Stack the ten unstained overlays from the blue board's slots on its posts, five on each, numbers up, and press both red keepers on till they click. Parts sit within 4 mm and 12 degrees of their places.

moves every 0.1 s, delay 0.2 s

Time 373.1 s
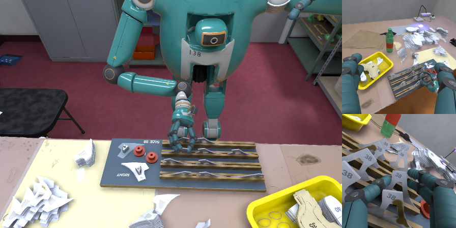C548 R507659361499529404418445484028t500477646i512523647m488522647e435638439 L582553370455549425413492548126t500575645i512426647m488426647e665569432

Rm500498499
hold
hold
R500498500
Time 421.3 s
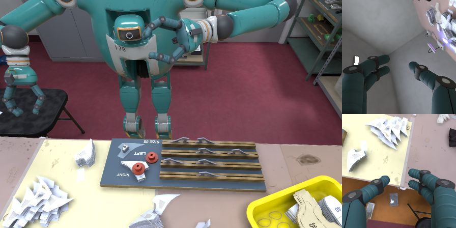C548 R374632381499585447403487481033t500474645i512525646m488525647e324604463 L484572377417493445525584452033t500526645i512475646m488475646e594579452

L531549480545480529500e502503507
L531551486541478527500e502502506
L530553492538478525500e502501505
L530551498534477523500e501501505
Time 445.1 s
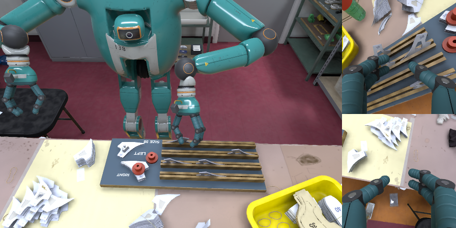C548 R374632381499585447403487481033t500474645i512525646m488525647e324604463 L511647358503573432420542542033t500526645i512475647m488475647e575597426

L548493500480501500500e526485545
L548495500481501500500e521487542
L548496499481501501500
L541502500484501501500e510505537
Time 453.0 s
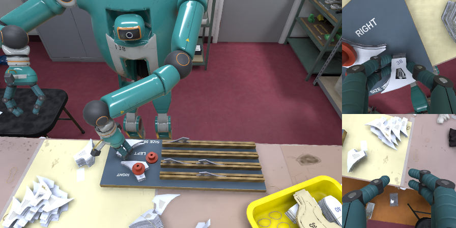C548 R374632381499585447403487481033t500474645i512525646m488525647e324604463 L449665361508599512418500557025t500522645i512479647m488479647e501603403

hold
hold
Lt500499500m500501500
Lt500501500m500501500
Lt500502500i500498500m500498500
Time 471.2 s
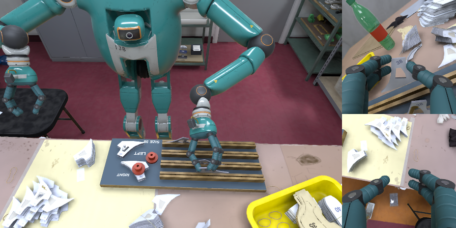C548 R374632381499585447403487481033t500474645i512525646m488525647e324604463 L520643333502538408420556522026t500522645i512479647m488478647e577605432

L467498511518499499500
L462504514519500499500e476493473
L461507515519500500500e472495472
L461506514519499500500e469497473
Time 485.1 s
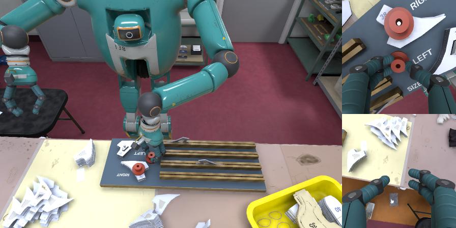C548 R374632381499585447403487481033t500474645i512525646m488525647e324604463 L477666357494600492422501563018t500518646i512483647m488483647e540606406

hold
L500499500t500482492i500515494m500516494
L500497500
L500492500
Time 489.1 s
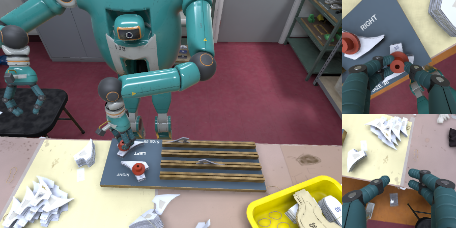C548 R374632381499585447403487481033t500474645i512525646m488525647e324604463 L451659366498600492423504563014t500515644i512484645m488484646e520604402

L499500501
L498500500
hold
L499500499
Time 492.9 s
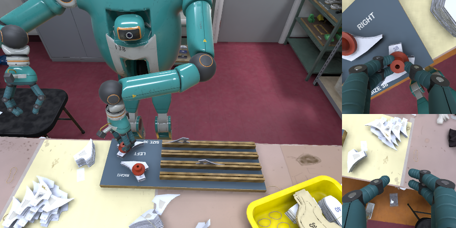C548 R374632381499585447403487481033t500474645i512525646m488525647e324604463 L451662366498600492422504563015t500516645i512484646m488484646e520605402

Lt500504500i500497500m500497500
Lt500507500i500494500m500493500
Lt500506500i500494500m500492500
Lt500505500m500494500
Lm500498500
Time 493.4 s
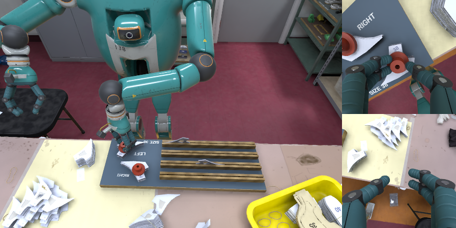C548 R374632381499585447403487481033t500474645i512525646m488525647e324604463 L451662366498600491423504563026t500522645i512479646m488478646e520605402

Li500499501
L500501501
hold
hold
L500501500t500501501
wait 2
L500497500t500509500i500491500m500492500
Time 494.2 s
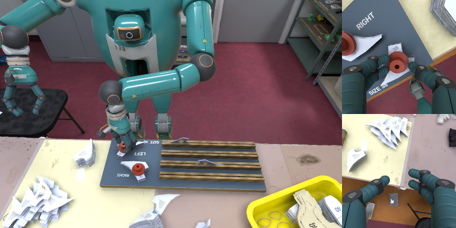C548 R374632381499585447403487481033t500474645i512525646m488525647e324604463 L451662366498600492423504563034t500526646i512475647m488475646e520605402

L501492501499499500500t500516500i500484500m500484501
L503485504498498501500
L505479508496496501500m500490500
L510473514494494502500
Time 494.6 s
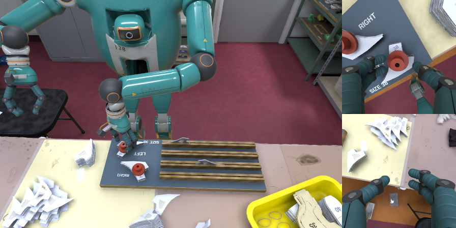C548 R374632381499585447403487481033t500474645i512525646m488525647e324604463 L451660366498600491422504562054t500536646i512465647m488465647e521605402

L514469519492493502500
L517469524491492502500
L518470527491492502500
L518473526492492502500e520494503
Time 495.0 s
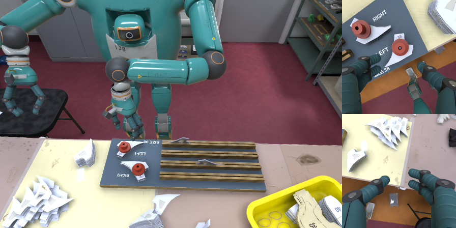C548 R374632381499585447403487481033t500474645i512525646m488525647e324604463 L456648373496598480417508555065t500542646i512460647m488459647e528604402

L515477521493493502500
L510484515495495501500
L506491510497497500500
L503495504
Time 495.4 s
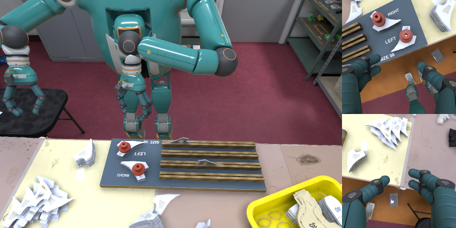C548 R374632381499585447403487481033t500474645i512525646m488525647e324604463 L463637383495595468411511544066t500542646i512459647m488459647e537602404

hold
hold
hold
hold
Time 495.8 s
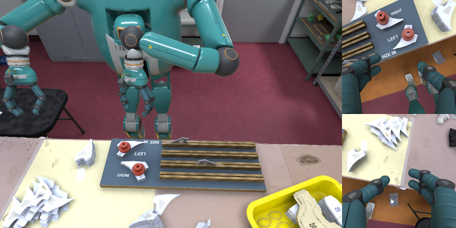C548 R374632381499585447403487481033t500474645i512525646m488525647e324604463 L464635384496594466410512542066t500542646i512459647m488459647e538601404

hold
hold
L499499500
hold
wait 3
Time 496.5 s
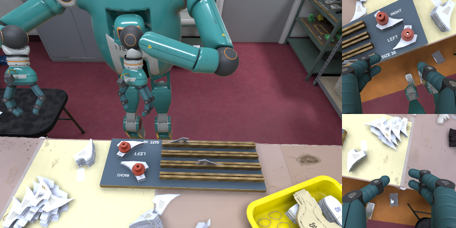C548 R374632381499585447403487481033t500474645i512525646m488525647e324604463 L464635384496594466410512542066t500542646i512459647m488459647e538601403

hold
hold
hold
hold
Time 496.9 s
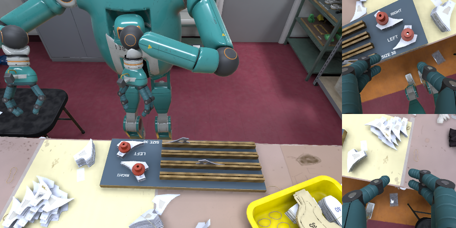C548 R374632381499585447403487481033t500474645i512525646m488525647e324604463 L464635384496594466410512542066t500542646i512459647m488459647e538601403

hold
hold
hold
hold
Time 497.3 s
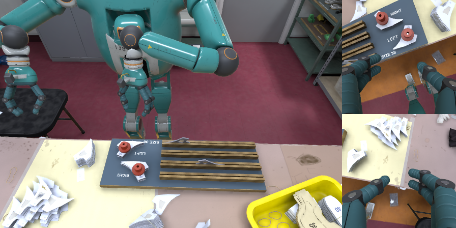C548 R374632381499585447403487481033t500474645i512525646m488525647e324604463 L464635384496594466410512542066t500542646i512459647m488459647e538601404

done
